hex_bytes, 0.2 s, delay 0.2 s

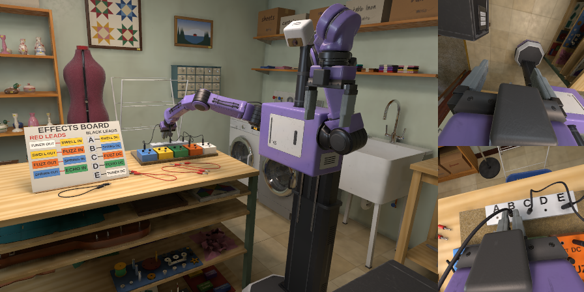R -337 434 1820, -33 74 58, 87 0 49, 11. L 264 110 696, 0 100 0, -51 0 86, 94. Base. Camera 1413, 1 26 97, 100 -3 0

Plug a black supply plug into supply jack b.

7BE7FE8467AD7FD854F0C800800800800800800000800800800
